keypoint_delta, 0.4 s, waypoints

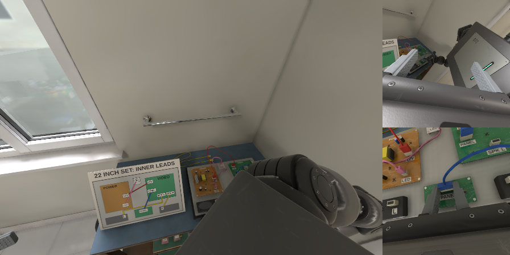R 255 724 320, -13 66 74, 98 0 17, 27. L -275 251 3, 86 7 51, 49 -38 -78, 110. Base. Head -46 38. Camera 785, 0 61 79, 100 0 0

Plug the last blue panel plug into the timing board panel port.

R500499499527499507473498497 L500500500 B500500500
